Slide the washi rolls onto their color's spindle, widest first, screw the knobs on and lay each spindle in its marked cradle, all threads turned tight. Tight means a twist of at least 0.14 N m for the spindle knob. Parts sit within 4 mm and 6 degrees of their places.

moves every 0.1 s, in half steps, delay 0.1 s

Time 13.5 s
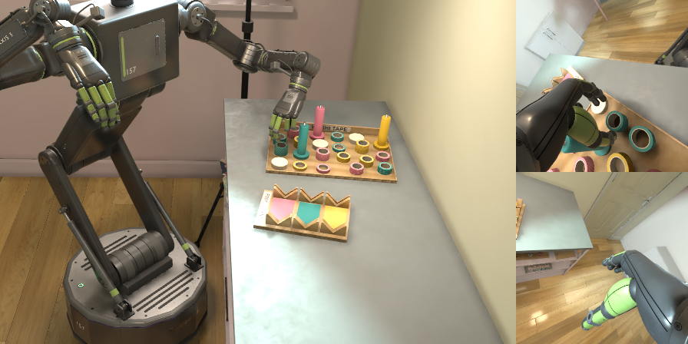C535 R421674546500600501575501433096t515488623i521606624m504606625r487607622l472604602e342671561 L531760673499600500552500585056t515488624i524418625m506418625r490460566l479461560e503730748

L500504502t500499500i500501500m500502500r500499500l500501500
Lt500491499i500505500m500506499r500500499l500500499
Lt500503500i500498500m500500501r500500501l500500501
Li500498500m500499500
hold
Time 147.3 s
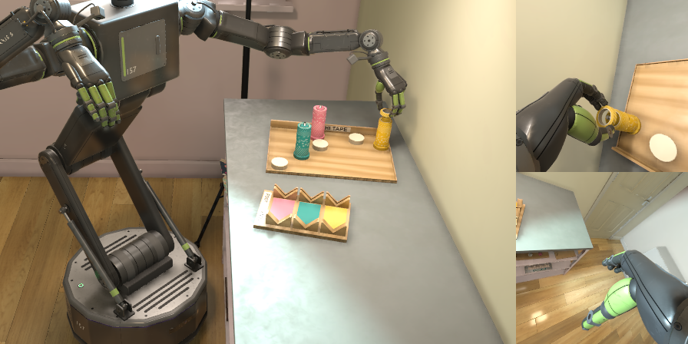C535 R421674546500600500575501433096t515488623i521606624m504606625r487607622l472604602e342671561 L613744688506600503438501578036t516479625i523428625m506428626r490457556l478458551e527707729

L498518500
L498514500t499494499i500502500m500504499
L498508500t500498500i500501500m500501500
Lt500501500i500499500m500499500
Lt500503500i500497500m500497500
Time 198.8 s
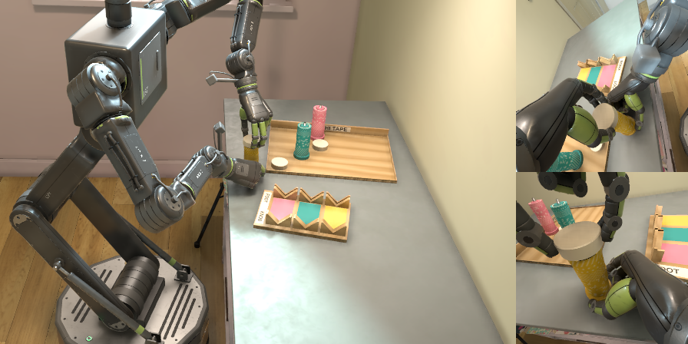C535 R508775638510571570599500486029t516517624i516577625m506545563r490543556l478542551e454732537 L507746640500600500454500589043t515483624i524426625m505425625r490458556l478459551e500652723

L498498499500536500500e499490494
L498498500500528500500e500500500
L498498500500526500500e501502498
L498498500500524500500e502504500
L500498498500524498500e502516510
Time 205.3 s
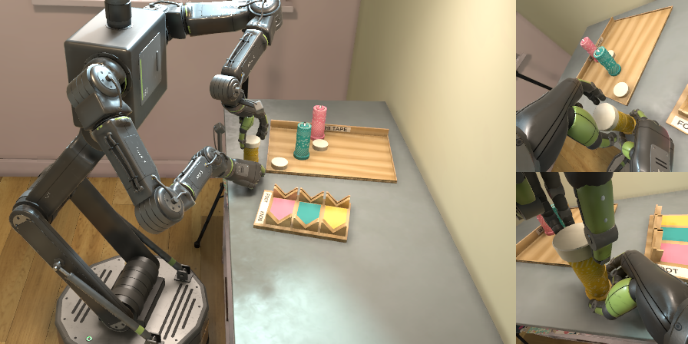C535 R508775638510571570599500486029t516517624i516577626m506545563r490543556l478542551e454732537 L507746640500600500439500421062t515491624i523415626m507415625r490460566l478461559e513668685

hold
Lt500499500m500501500
Lt500488500i500511500m500512500
L497500503
L497500503500500498500t500489500i500511500m500512500
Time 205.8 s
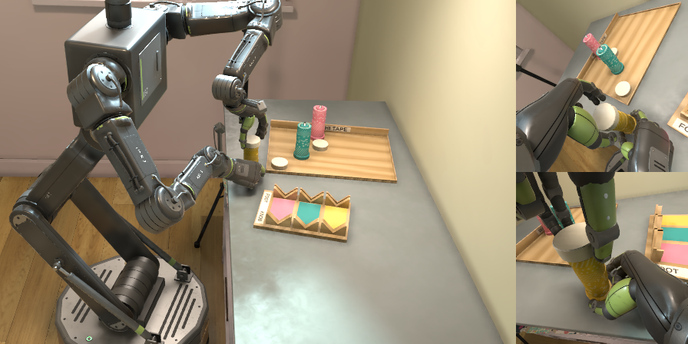C535 R508775638510571570599500486029t516517624i516577626m506545563r490543556l478542551e454732537 L507746640500600500440499420050t515486625i523420626m507421625r490460566l478461559e513668685

L499498502t501496499i500501499m500502499
Lt501483497i499505499m499506498r500500498l501499498
Lt502472493i499510498m499511496r500500497
Lt502472493i499512498m499513496l501499497
Lt503470492i499516497m500517495r500500497
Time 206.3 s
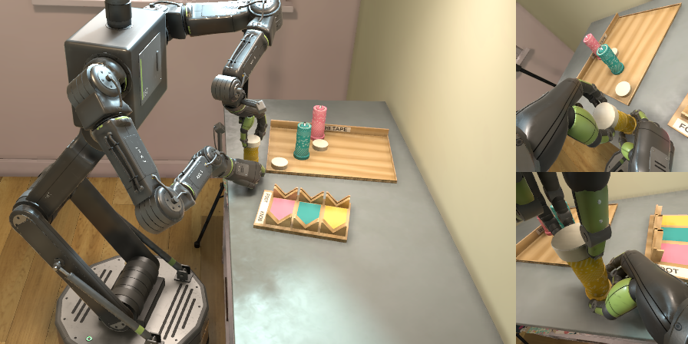C535 R508775638510571570599500486029t515517624i516577626m506545563r490543556l478542551e454732537 L507746641500600500440500420044t515482624i523424625m506423625r490460564l479461558e513668685

L498498500500516500500r500500497l500500498
L498498500502542500500l500500498
L498498500500570500500t502470492r500500497l500500498e496476528
L498498500500590500500
L498498500500602500500r500499497l500499498e488466562
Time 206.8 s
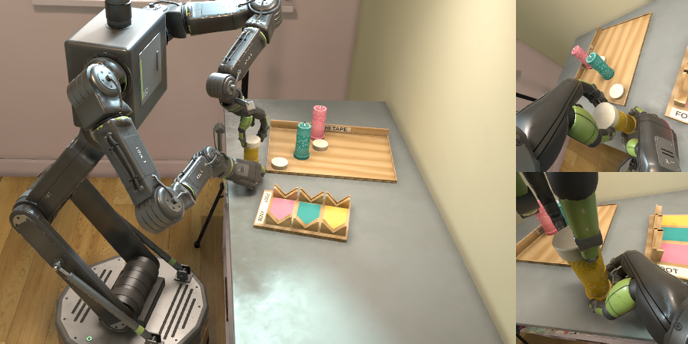C535 R508775638510571570599500486029t516517624i516577626m506545563r490543556l478542551e454732537 L507746641500600500419500441043t516482624i524425625m507424625r490460560l479460555e513665688

L498498500500606500500
L498498500500606498500e475474594
L496498499500604500500r500499498l500499498e471496612
L496498499500606500500
L498498500500606500500
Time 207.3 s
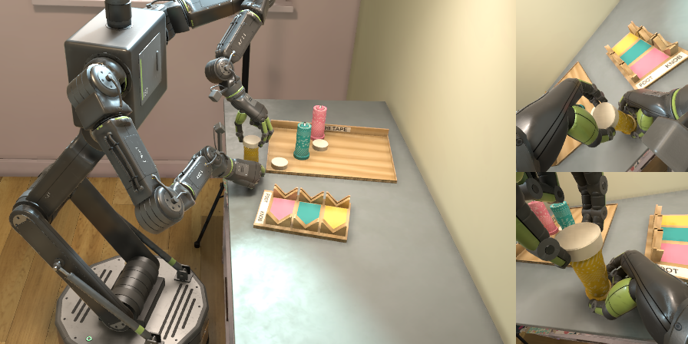C535 R508775638510571570599500486029t516517624i516577626m506545563r490543556l478542551e454732537 L507746640500600500406500535043t516482624i524425625m507424625r490459557l478459552e508659711

L498498500500594500500t501470492r499499499e462468556
L498498499498576500500
L498498499500566500500
L498500499500558500500e493454477
L500498498500542500500e497478486
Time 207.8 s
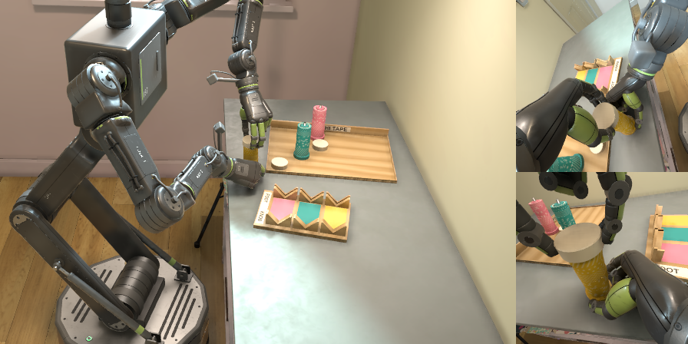C535 R508775638510571570599500486029t516517624i516577626m506545563r490543556l478542551e454732537 L507747641500600500461500592043t515482624i524425625m507424625r490458556l478458551e500651723

Rt503530492 L498498499500528500500e501496496
L498498500500524500500e502502500
L498498500500524500500e502504500
L498498499500524500500e503520512
L497498497500526500500
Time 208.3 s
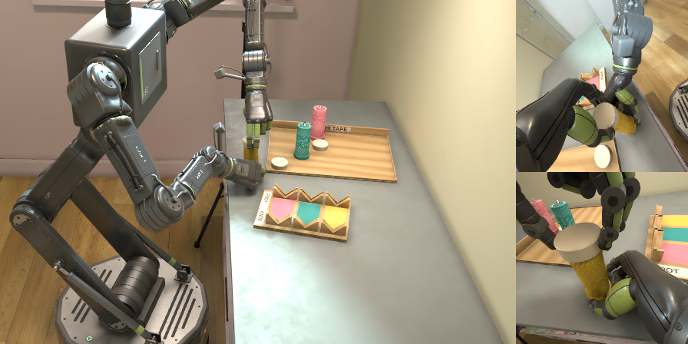C535 R508775638510571570599500486029t516517624i516577626m506545563r490543556l478542551e454732537 L507747641500600500490500599043t515482624i524425625m507424625r490458556l478458551e499648721

L496498499500526500500
L496498501500524500500
L498498500500534498500e504566526
L498498499500556498500e509592522
L498498500500574500500
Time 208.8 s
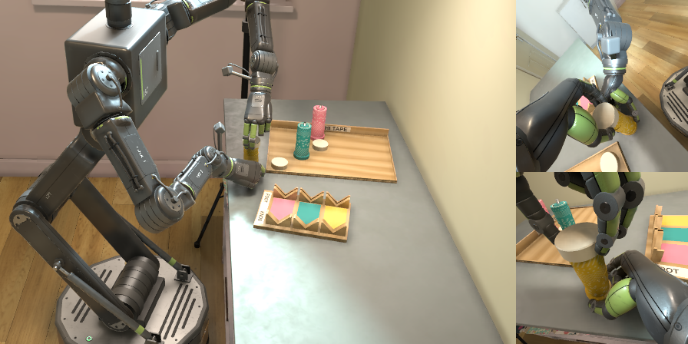C535 R508775638510571570599500486029t516517624i516577626m506545563r490543556l478542551e454732537 L507747640501600501521499598043t515482624i524425625m507424625r490458556l478458551e501668730

L499498502500588500500
L498498500500600500500
L496500499500604500500
L496498499500606500500e536510416
L498498500501608498500
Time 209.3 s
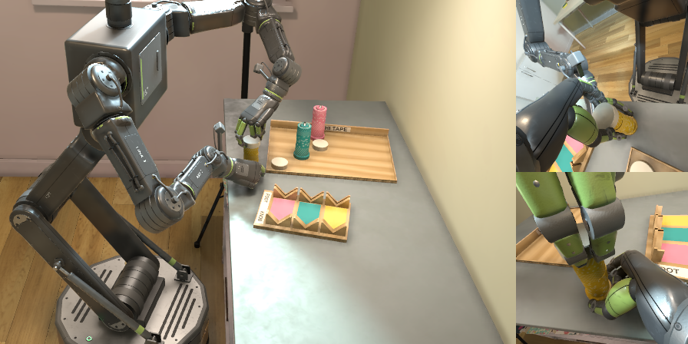C535 R508775638510571570599500486029t516517624i516577626m506545563r490543556l478542551e454732537 L507747641500600500583500555043t515482624i524425625m507424625r490458556l478458551e508677719

L498500500501608498500e526502410
L498500500502606500500e520492409
L499500502501606498500e513480415
L499500502503592497500
L499500502503576497500t502472493i498513498m499514496e503488450
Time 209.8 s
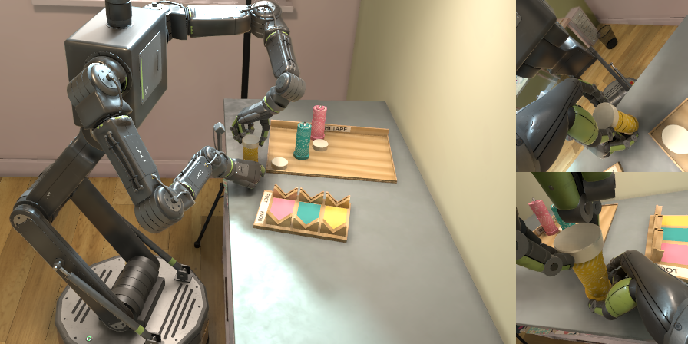C535 R508775638510571570599500486029t516517624i516577626m506545563r490543556l478542551e453732537 L507747641500600499592500460043t515482624i524425625m507424625r490458556l478458551e514676697

L500500502501548498500t501487498i499506499m500507499
L500500502501520498500t500501500i500499500m500499500
Lt499503500i500498500m500497500
Lt499504500i500496500m500495500
Lt499509500i500490500m500490500r500502502l500501501
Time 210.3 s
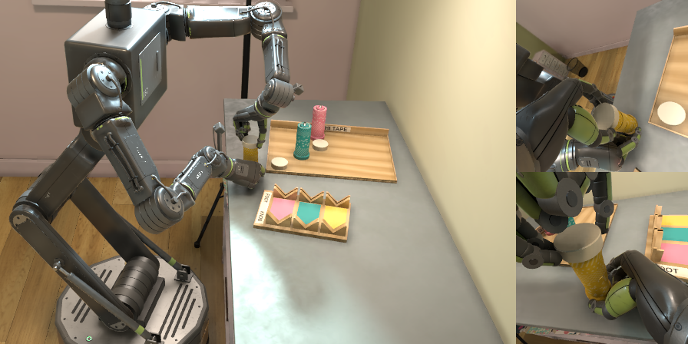C535 R508775638510571570599500486029t516517624i516577626m506545563r490543556l478542551e453732537 L507747641500600500570500429047t516485625i524423625m507422625r490458556l478458551e514675689

Li500492500m500494500r500502506l501502505
Lt500504500i500496500r500501505l500501504
Lr500500504l501502504
Lt500499500l501502503
Lt500499500r500500502l501501503
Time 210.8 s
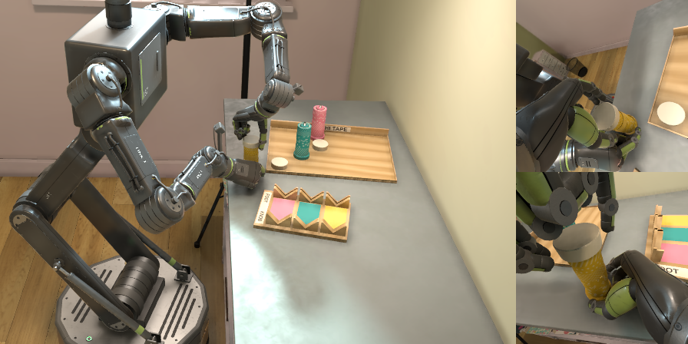C535 R508775638510571570599500486029t516517624i516577626m506545563r490543556l478542551e454732537 L507747641500600500570500429063t515493625i524415625m507415625r490459561l478460555e514675689

L498498500500482500500r500500502
L498498500500456500500r500500502
L497498503498428500500r500500502l500500502e498508544
L497498503498410500500r500500502
L498498500498400500500e490500570
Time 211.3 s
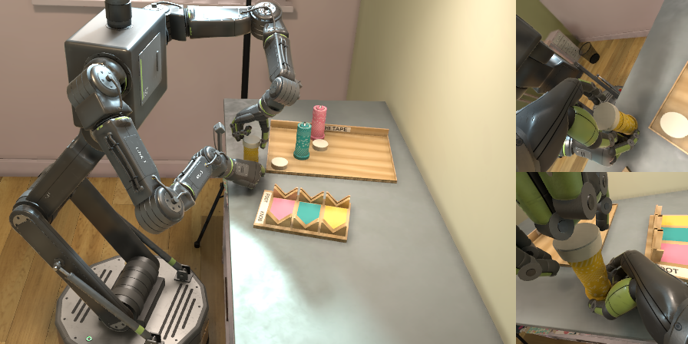C535 R508775638510571570599500486029t516517624i516577626m506545563r490543556l478542551e454732537 L507747641500600500592500461062t515492625i524415625m506415625r490459564l478461559e513676698

L498498500498398500500r500500501
L498496500498398500500
L498496500498398500500e471494587
L498498499500398500500
L498498499500396500500e464480574
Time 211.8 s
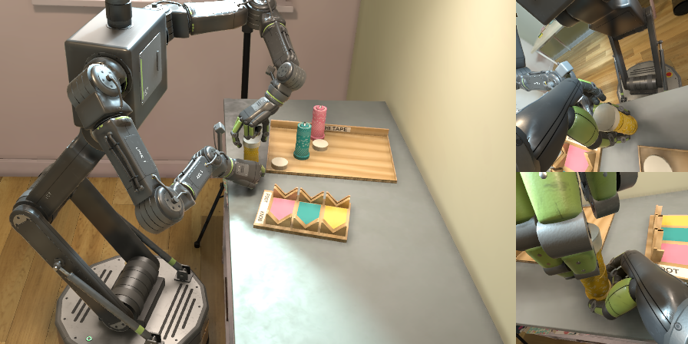C535 R508775638510571570599500486029t516517624i516577626m506545563r490543556l478542551e454732537 L507747641500600500589500545062t515492625i524415625m506415625r490459566l478461560e509676716

L498496499498404500500
L498496499498412500500e468464549
L498498499498420500500
L497498497498438500500e486444503
L497498497500452500500
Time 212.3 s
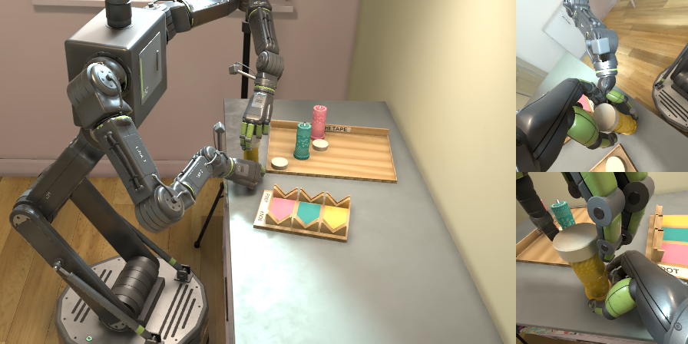C535 R508775638510571570599500486029t516517624i516577626m506545563r490543556l478542551e454732537 L507747641500600500523500597062t515492625i524415625m506415625r490459566l478461560e501667730

L498498499500460500500
L496498499500460500500e495478497
L496498499500458502500e495528524
L498498499500446500500e495576540
L502498501500436498500
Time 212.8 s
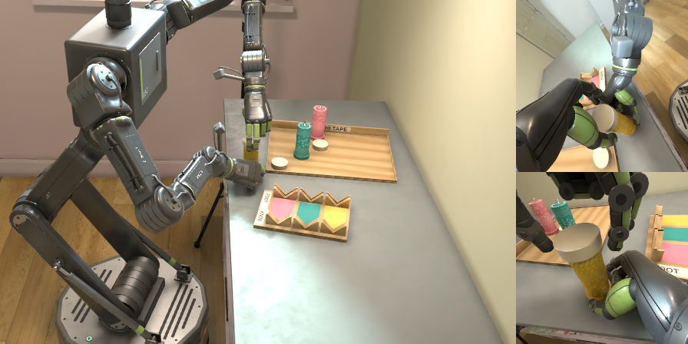C535 R508775638510571570599500486029t516517624i516577626m506545563r490543556l478542551e454732537 L506747640499600500483500598062t515492625i524415625m506415625r490459566l478461560e499660730

L504498501500428498500
L501496498500416500500
L501496496500406500500
L501498498498400499500
L500500500500398498500e551530402
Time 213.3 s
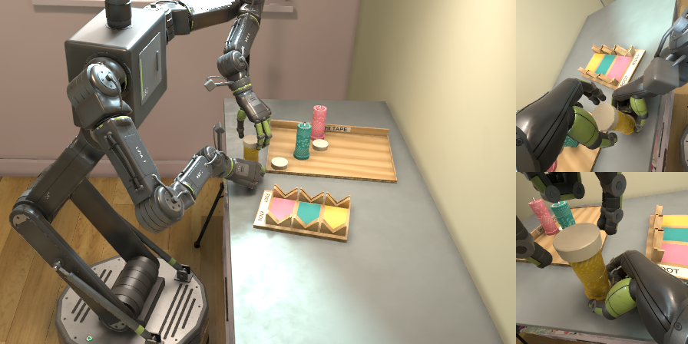C535 R508775638510571570599500486029t516517624i516577626m506545563r490543556l478542551e454732537 L507747641500600500416500555062t515492625i524415625m506415625r490459566l478461560e505679725

L498498500500396500500
L498498499500400502500e535514387
L496500499502414501500e528486401
L498498500504434499500e516464420
L498498500502464500500
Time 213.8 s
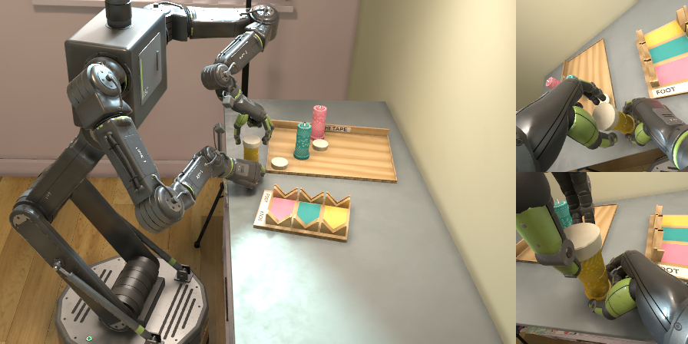C535 R508775638510571570599500486029t516517624i516577626m506545563r490543556l478542551e453732537 L507746640500600499405500470062t515492625i524415625m506415625r490459566l478461560e513679699

L498498500500486500500e502486483
Re500506498
hold
hold
hold
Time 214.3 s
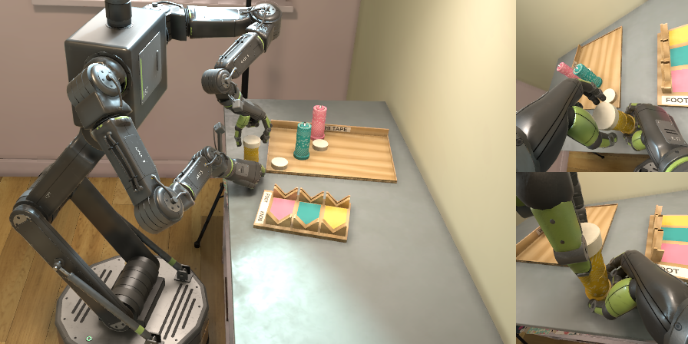C535 R508775638510571570599500486029t516517624i516577626m506545563r490543556l478542551e453733537 L507747641500600500409500460062t515492625i524415625m506415625r490459566l478461560e514678697

hold
L500500500t500489500i500512500m500512500e500492498
L500498502e499480496
Lt500489500i500511500m500512500e500484500
Lt500501500i500501500m500501500
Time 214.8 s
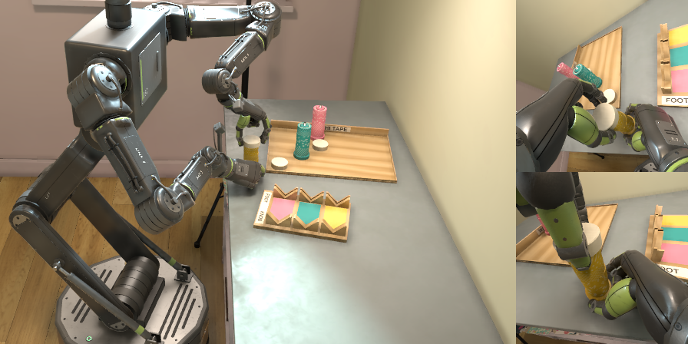C535 R508775638510571570599500486029t516517624i516577626m506545563r490543556l478542551e453732537 L507746641500600500408500460046t515485625i524425626m507423626r490459566l478461560e514675697

Lt501490498i499505499m500504498r500500499l501499499
Lt502477496i499510498m499510497r500500497l501500497
Lt503469492i498515496m499514495
L498498500502504500500t502471493r500500497l501500497
L498498499502524500500t502469492i498517496m500517495r500500497l501499497e499480513
L498498499500546500500
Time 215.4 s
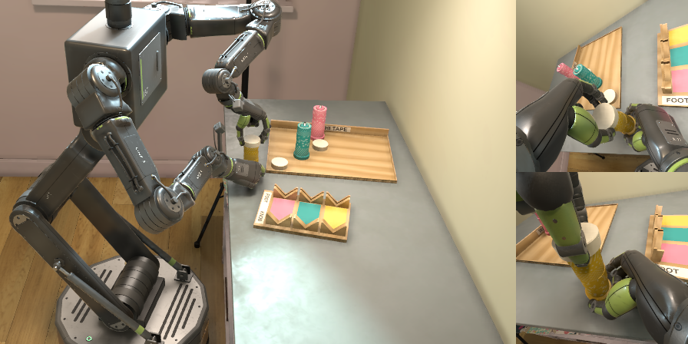C535 R508775638510571570599500486029t516517624i516577626m506545563r490543556l478542551e453732537 L507747641500600500408500461043t515483624i524426625m506424625r490460563l479461557e514675696

L498498500500568500500r500500497l500500498
L498498500500584500500m500516496l500500498
L496498501500594500500r500499497l500500498
L496498501500594500500
L496498501500592500500r500499498l500499498e457478588
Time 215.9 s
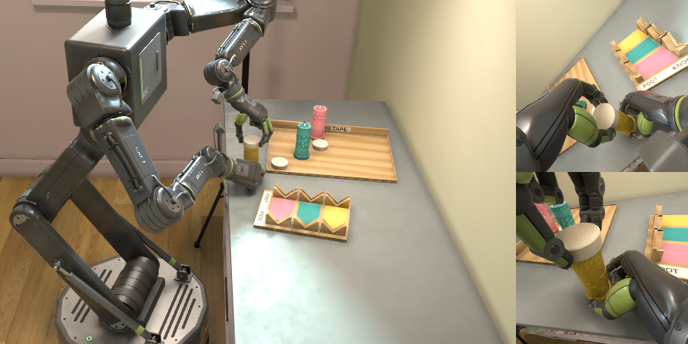C535 R508775638510571570599500486029t516517624i516577626m506545563r490543556l478542551e453733537 L507747640500600501403500525043t515484625i524426625m506425625r490459559l479460553e509670713

L496498499500592500500
Rt501530492 L496500499500594502500e464458548
L496500499500592502500t500469491r500499499l500499499
L496500499499578502500e488432482
L496500499499560502500e497430462
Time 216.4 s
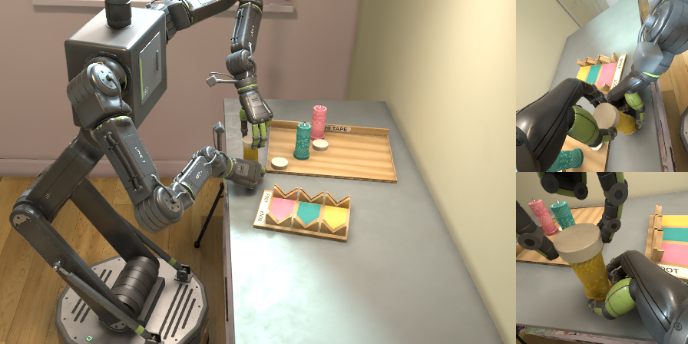C535 R508775638511571570599500485029t517517624i516576625m506545563r490543556l478542551e453733537 L507747641500600501457499590043t518484625i523426625m506426625r490458557l478459551e500660728

L498498500498534500500t494469491m500514495r499499500
Lt491469491
Rt497532491i503472492 L496500499t489469492i500518496
hold
Rt497524495i503479496 Lt492477495i500513498m501510497
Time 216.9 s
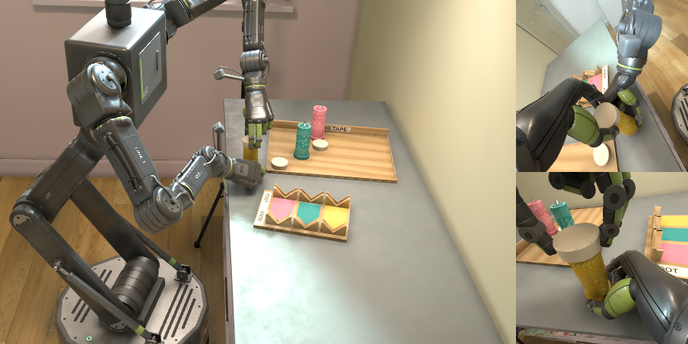C535 R508775638512571569599499484029t519516625i514575625m506545563r490543556l478542551e453733537 L507747641500600500482500598042t522483624i523425625m505427625r489457556l478459551e499651724

Rt499508499i502493499 Lt497492499i499504499m500504499
Rt500499500i501501500 Lt501501500i499499500m500499500
Rt500498499i500504500 Lt501503500i499497500m500497500
Rt500496499i500506500 Lt500504500i500495500m500495500
Rt498491499i500513500m500499505r500498504l501498503 Lt496511500i500486500m500485500r500502503l500501503
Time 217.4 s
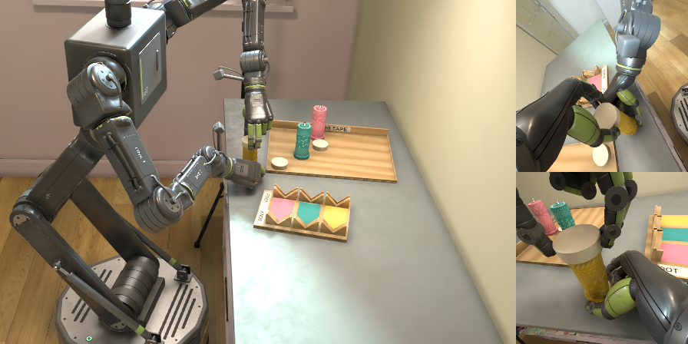C535 R508775638511571570599500485033t519513625i515576625m506545563r490543556l478542551e453733537 L507747641500600500482500598047t523486625i523424626m505425625r489457556l478459551e499651723

Rt497493500i500514500m500498507r500499504l500499503 Lt494509500i501489500m501488500r501503504
Rt497497500i501512500m500498508r500498507l500499504 Lt494505500i501494500r500502506l501502506
Rm500500506 Ll501501503
Ri500501500m500501504r500500504l501498504 Lt498499500r500500503
Rt499501500i499495500r500500502 Lr500500502l500500502
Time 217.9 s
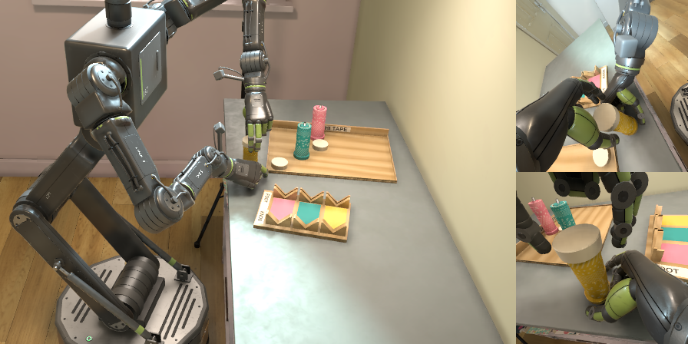C535 R508775638510571570599500486047t516506624i516593625m506543572r490540563l478541555e453732537 L507747641500600500483500599068t517495625i524412626m506412625r490460562l478461556e499650723

Ri499494500r500500502l501499503 Lt499500500r500500502
Rt499504501i500496501m500500501 Lr500500502
Rt500511500i501489500m500500499r500500499l501500500 Lr500500502l501500502
R498496499t500516500i501485500m500500497r500500497l501500497 L496498499500496500500
R498488490t500511499i500489499 L496500499502474500500
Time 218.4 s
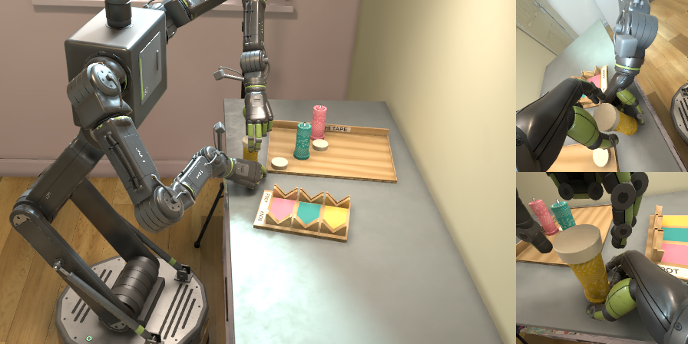C535 R508775638510571570599500486040t516510625i515586626m506544574r490540565l479539559e453732537 L507747641500600500483500599068t515495625i524412626m506412625r490460565l478461558e499650723

R496476482t499492500i499507500m500500502r500500502l500500502 L496500499502448500500
R493462471t500489500i499509500r500500502l500500502 L500498500500432498500
R489446453t501489500i500509500r500500502 L501496498498422499500e515558494
R481440435t500496500i500503500r500500501l500500501 L501496496496430501500
R474442424i500499500e467440430 L499500496491458504500
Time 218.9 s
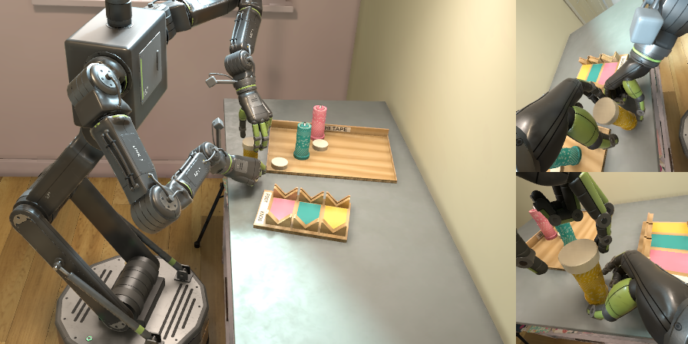C535 R507768632510571570599500486044t515507624i515587625m506544574r490540565l479539559e452727530 L507747641500600500440500580068t515495625i524412626m506412625r490460566l479461559e501668730

R467450421t500501500e453438429 L500506500484482510500
R461462423t500501500e437442433 L501510506477490514500
R463474429t500501500e433448444 L500512508471490515500
R469484446e445458459 L499512506469490516500
R480490466 L501512506469490518500
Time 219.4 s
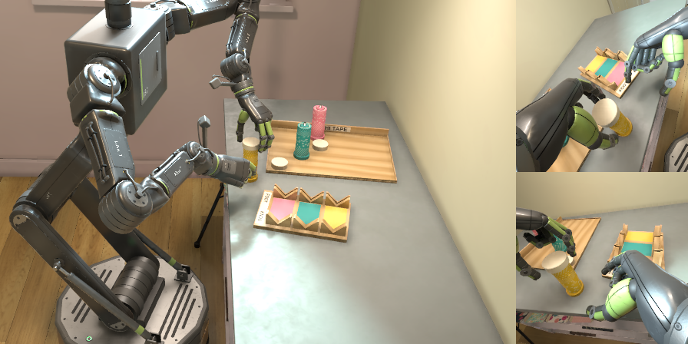C535 R498755609510571570599500485043t515507624i515586625m506544574r490540566l478539560e435710510 L507749640490597480422505562068t515495625i524412626m506412625r490460566l479461559e496678739

R492494485 L503514505469490518500
L503514505469490516500
L501514506469488516500
L499512506469488516500
L499512506469488516500
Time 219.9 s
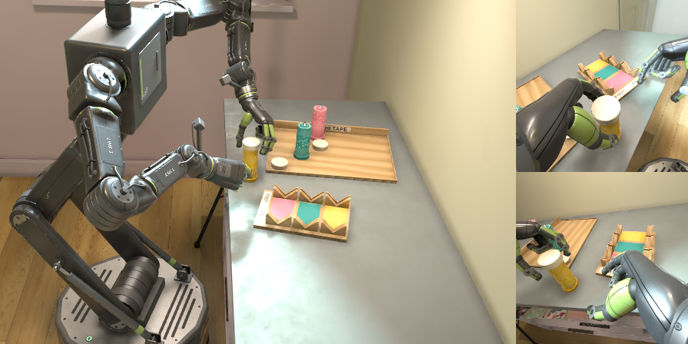C535 R496754606510571570599500486043t515507624i515586625m506544574r490540566l478539560e433708509 L507753640479586454415508553068t515495625i524412626m506412625r490460566l479461559e488687747

L499514504469488518500
L499516504469490518500
L499516504469490516500
L501516506469488516500
L499516504469488518500
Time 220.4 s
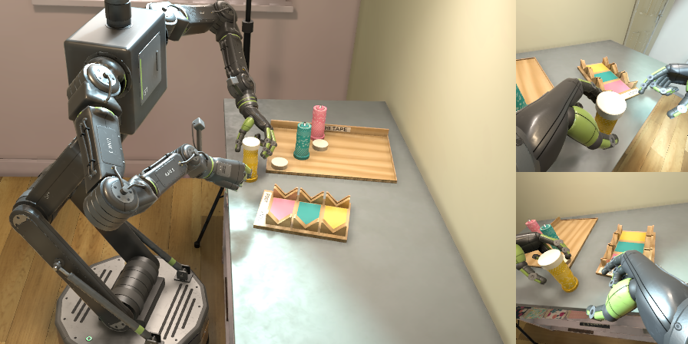C535 R496755606510571570599500486043t515507624i515586625m506544574r490540566l478539560e433708509 L507756640473565429409508541068t515495625i524412626m506412625r490460566l479461559e478699752

L497516503471490515500
L499514502471490515500
L499514504471488515500
L499516504473488515500
L499514502478492513500
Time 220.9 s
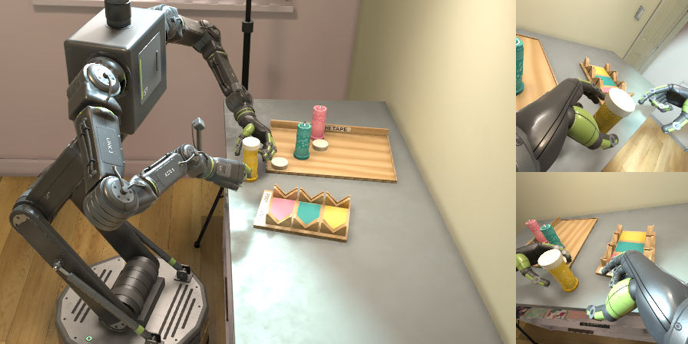C535 R496754607510571570599500486043t515507624i515586625m506544574r490540566l478539560e433708509 L507760641474536410404503529068t515495625i524412626m506412625r490460566l479461559e461720752

L498508500483494508500
hold
hold
hold
L500498500500500502500
